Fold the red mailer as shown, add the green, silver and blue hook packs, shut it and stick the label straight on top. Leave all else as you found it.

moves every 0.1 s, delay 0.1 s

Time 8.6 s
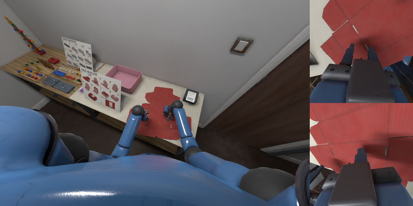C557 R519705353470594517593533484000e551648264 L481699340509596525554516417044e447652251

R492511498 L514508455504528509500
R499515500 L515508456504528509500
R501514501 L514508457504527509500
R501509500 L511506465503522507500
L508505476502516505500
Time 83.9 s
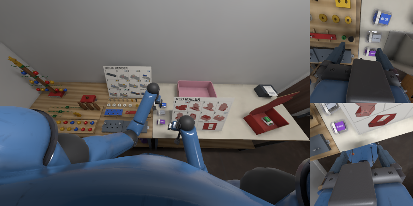C557 R537674309498598520599505484091e558652229 L501677360501600507599500487094e464645286

L532516531497499500500
L529523529498500500500
L527528526498500500500
L521525521
L514518515
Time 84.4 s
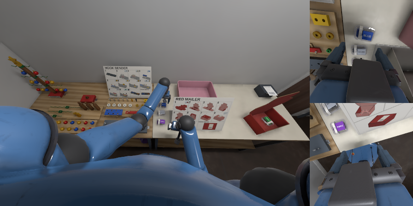C557 R537674309498598520599505484091e558652229 L519690376499600500599501488094e479629307

L506510507
hold
hold
hold
L500500500
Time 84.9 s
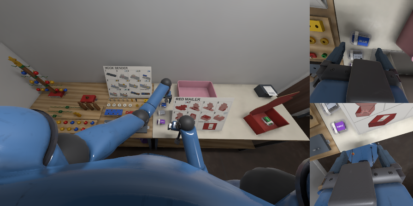C557 R537674309498598520599505484091e558652229 L521692378500600501599500488094e480628309

hold
L499507501
L498520502
L497528502
L498531501
L499527501
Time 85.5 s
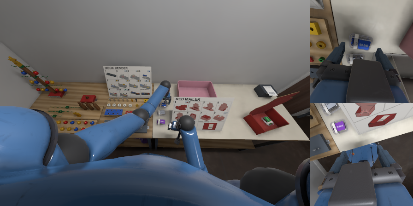C557 R537674309498598520599505484091e558652229 L520700379499600500599501488094e481626311

L500520501
L500512500
L500504500
hold
hold
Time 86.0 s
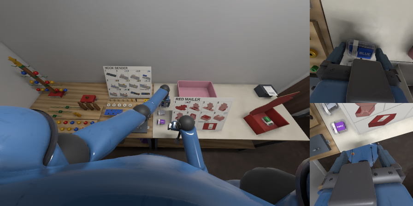C557 R537674309498598520599505484091e558652229 L520710379500600500599500488094e483622314

L500500500499500500497
hold
L500499500
hold
hold
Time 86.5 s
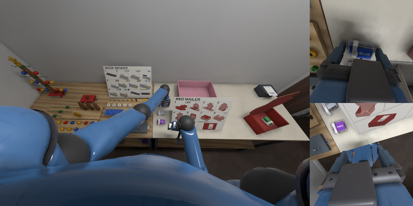C557 R537674309498598520599505484091e558652229 L520710379500600500599500488094e483621315

L500500500501500500497
hold
L500499500500500500497
L500499500
L500500500500500500497
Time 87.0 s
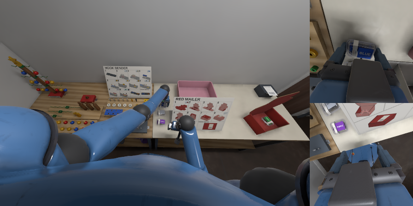C557 R537674309498598520599505484091e558652229 L520710379500600500599500488085e483622314

hold
L500499500500500500497
hold
L500500500500500500497
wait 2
L500488500
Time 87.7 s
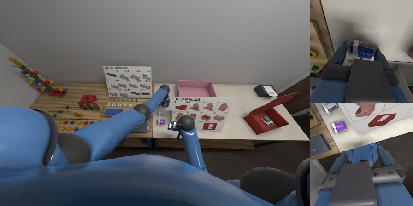C557 R537674309498598520599505484091e558652229 L520710379499600500599501488081e483622314

L499475500
L497463499
L494455496
L486457488500500500500
L477466478501501500500
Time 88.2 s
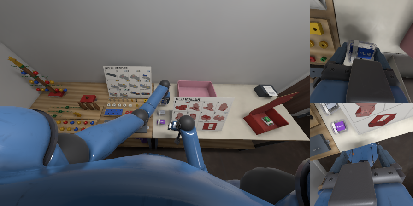C557 R537674309498598519599505484091e558652229 L518694378500600501599500488081e479628309

L470478470
L466487465501501500500
L464492464501501500500
R498500500501500500500 L463493464502501500500
R490501502501499500500 L464493464504501499500
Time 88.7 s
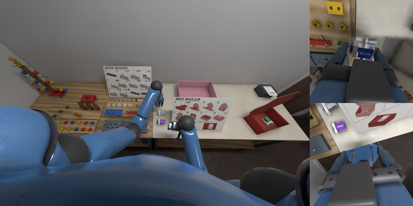C557 R537674309498598519599506484091e558652229 L502682363501600503599500486081e467643291

R479501505500498500500 L464493464505501499500
R466502508499498500500 L463493463505501499500
R457503511499497500500 L463493464505501499500
R454504514498496501500 L464494464504501499500
R456504517497496501500 L464494464504500500500
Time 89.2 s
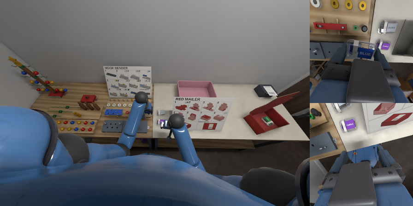C557 R522675313497598519599505488091e555652237 L482678343504599513599498484081e453651267

R465506526496496499500 L464493464503500501500
R477508535495496498500 L466493466502501501500
R491509542494496498500 L472494473
R501509546493496497500 L480496480500500501500
R505510548494496497500 L490499490
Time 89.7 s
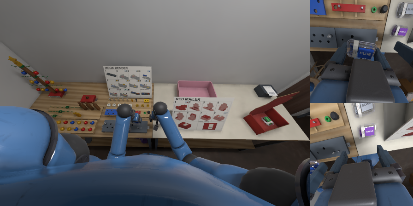C557 R507679332499600509600501496091e542647264 L462673324504598519599499483081e447651241

R506512547495496498500
R511517543496497499500 L500500500
R515521537498498499500
R515520527
R512516518500499500500
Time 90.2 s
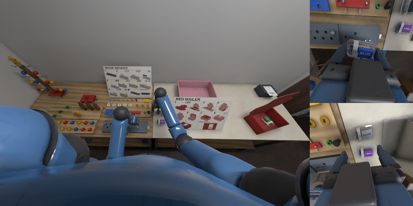C557 R511687353502600500600498501091e539640279 L460673322503598518599500483081e446651240

R507509508
hold
R500500500
hold
R500502500
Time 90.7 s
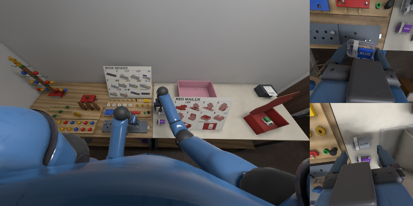C557 R515692358502600500600498502091e539638283 L460673322503598518599500483081e446651240

R500513500
R501525499
R501531499
R501530499
R500524500
